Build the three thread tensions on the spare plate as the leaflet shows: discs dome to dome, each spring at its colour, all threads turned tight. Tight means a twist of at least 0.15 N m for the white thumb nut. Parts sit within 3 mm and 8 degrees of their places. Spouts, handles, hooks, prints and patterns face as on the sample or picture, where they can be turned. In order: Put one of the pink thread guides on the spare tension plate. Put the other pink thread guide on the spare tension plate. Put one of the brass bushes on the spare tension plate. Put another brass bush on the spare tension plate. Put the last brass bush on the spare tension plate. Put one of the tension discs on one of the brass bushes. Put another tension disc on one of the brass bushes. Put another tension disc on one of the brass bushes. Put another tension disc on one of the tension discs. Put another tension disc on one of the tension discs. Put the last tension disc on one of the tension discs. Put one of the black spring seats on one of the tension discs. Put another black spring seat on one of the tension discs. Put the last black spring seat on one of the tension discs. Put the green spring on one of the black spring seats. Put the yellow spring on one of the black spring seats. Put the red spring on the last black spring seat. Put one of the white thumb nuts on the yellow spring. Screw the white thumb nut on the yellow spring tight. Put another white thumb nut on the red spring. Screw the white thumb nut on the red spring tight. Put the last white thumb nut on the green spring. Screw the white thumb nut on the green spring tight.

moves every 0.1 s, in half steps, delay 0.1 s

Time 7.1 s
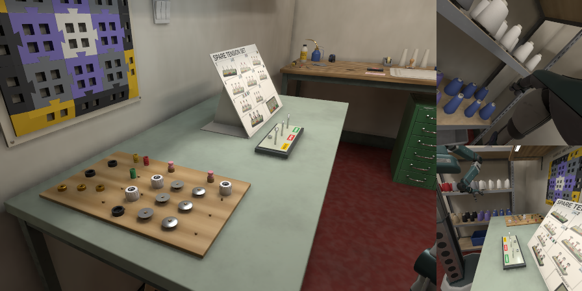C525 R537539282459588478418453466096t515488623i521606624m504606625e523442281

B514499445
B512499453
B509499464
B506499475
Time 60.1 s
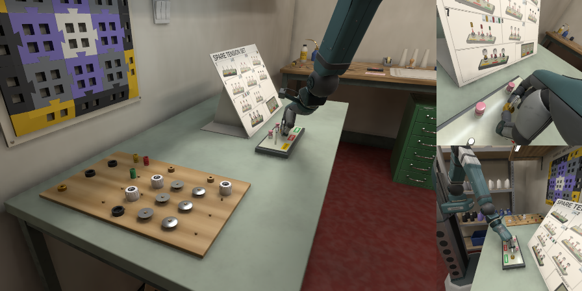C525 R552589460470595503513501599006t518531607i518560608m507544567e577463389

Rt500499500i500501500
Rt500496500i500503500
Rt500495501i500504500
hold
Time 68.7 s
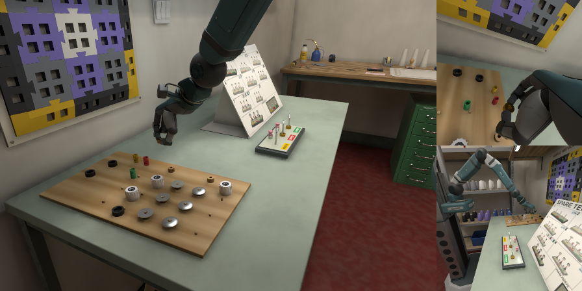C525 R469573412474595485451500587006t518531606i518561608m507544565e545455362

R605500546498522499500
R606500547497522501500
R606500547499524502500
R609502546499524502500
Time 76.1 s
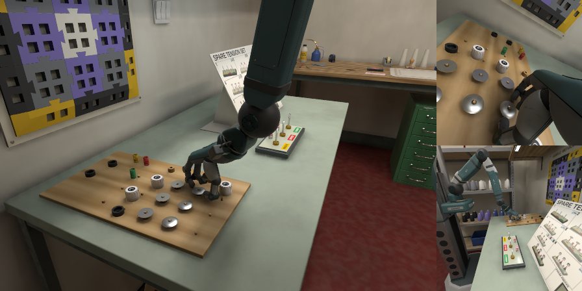C525 R489592383484598486435500576023t517520607i517573608m507543574e539457357

Rt500505500i500495500
Ri500495500
Rt500502500
Rt500498500i500499500
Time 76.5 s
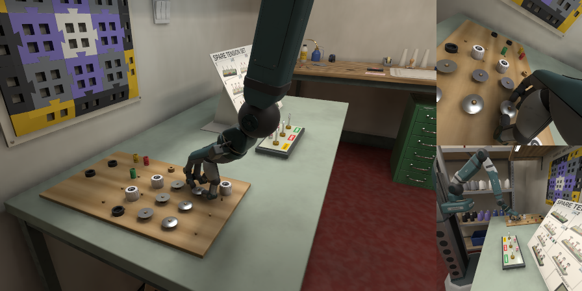C525 R489592383484598486435500576015t517525607i517567608m507543574e539457357

Rt500500499i500498499m500500498
Rt500501499m500500497
Rt500504499i500496499m500500497
Rm500500497
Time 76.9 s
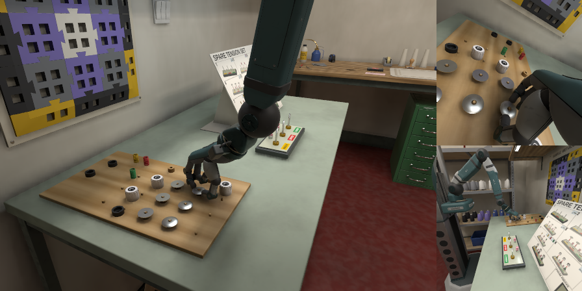C525 R489592383484598486435500576014t517525606i517566607m507543571e539457357

Rm500500497
Rm500500497
Rm500500497
R500494500i501496499m500500497
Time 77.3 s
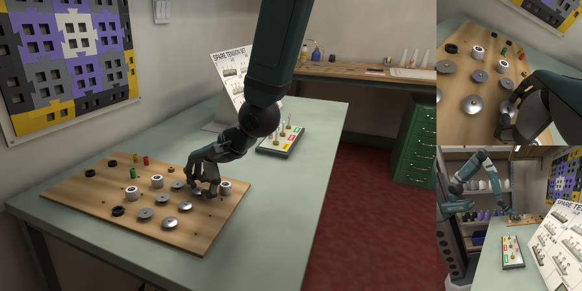C525 R489592383484598486435500576013t517526606i517566608m507543567e539457357

R500480500
R503454504t500503499i501496499m500501498
R509426509500502500500
R522420527500508500500
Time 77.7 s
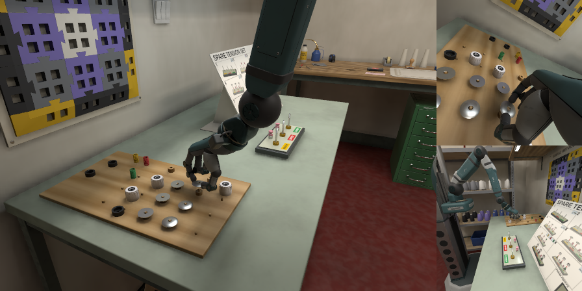C525 R490583383484598486436500577012t517527607i518565608m507544565e545450354

R540436553500516500500
R556462574500522500500
R564484585501524498500
R566496589501524498500
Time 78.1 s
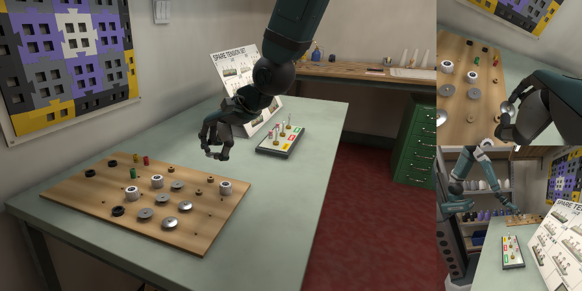C525 R500573397482598488447500585012t517527607i518565608m507544565e555443355

R568500590501524498500
R570502591501524498500
R570502591501524498500
R570500591501524498500
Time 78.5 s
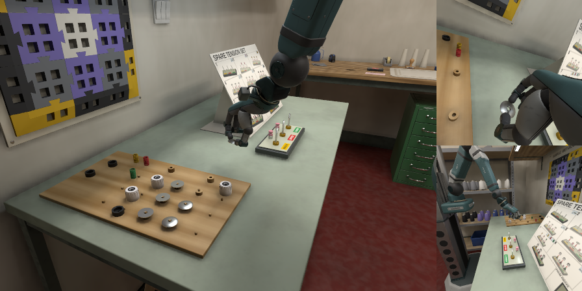C525 R513573415481598492462500593012t517527607i518565608m507544565e562444363

R571500589501522498500
R573500590501522498500
R573500590501522498500
R571500589501520498500
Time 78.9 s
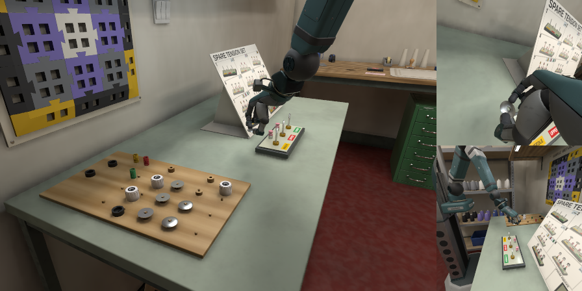C525 R527573434480598495478501597012t517527607i518565608m507544565e568446370

R571500589501520498500
R571500589503520499500
R571500589503518499500
R571500589501516498500
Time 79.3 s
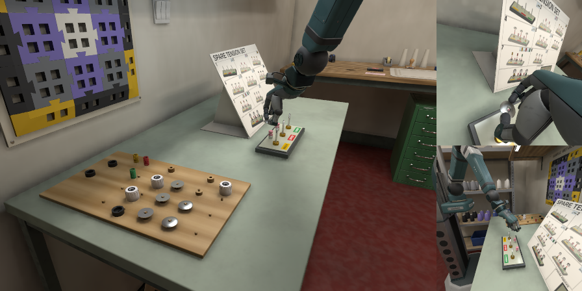C525 R541573452480598498491500600012t517527607i518565608m507544565e574450377

R572500587501516498500
R570500586501516498500
R567498583500514500500
R557500568500512500500
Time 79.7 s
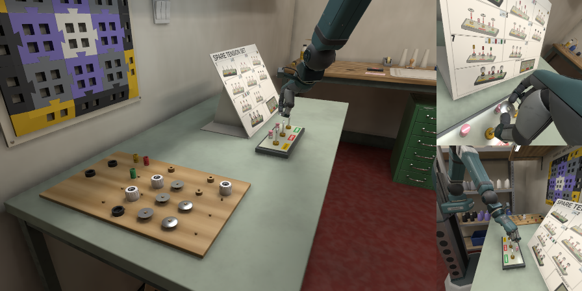C525 R555573470481598500503501600012t517527607i518565608m507544565e580456385

R538504547503508499500
R523504525503504499500
R511502510
hold
